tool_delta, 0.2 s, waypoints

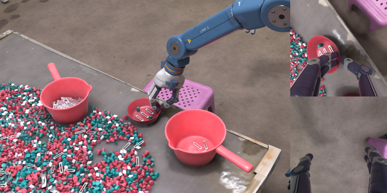R 400 869 1412, 0 100 0, -62 0 -78, 126, tips 0 -75 146, 12 74 147, -12 74 147. L -23 861 927, -34 94 -5, 93 34 16, 0, tips 0 10 145, 12 -7 146, -12 -8 146. Camera 891, -5 66 75, 100 8 0

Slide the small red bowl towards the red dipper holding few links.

R500500500500500500500 L500500500500499501501t500490495i500508496m500508496
